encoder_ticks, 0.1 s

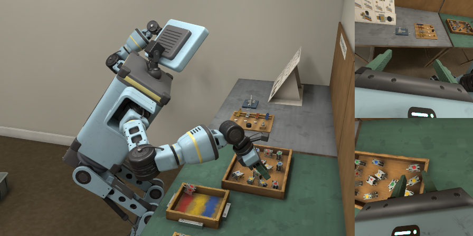R joints 89 80 -39 100 -100 69 15, 581 -499 86, 61 8 -79, 6 -100 -6, 41. L joints 123 132 -47 111 -36 83 -34, 253 513 301, 72 -41 -56, -50 -86 -1, 110. Torso joints 279. Base. Camera 307 -1694 791, -3 92 -38, 100 3 -1
3056,2953,1607,3190,909,2828,2224,41,3449,3544,1517,3309,1637,2990,1662,110,279,0,0,2048

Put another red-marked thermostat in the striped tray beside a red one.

3077,2884,1589,3180,769,2863,2337,41,3449,3545,1518,3309,1638,2990,1662,110,279,0,0,2048
